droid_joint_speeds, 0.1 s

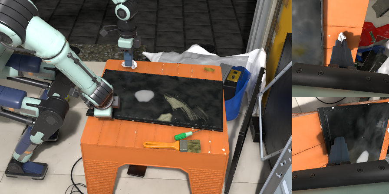R joints 19 49 13 99 18 27 -34, 358 -107 385, 0 58 -82, 0 82 58, 0. L joints -9 48 -11 92 -26 28 12, 401 159 386, 0 0 -100, 17 98 0, 2. Torso joints 22. Camera 530 -934 1158, -4 75 -65, 100 6 0

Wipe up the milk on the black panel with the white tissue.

[0.00, 0.00, 0.00, 0.00, 0.00, 0.00, 0.00, 1.00, -0.07, -0.19, 0.01, 0.09, 0.02, 0.13, 0.00, 1.00, 0.000]
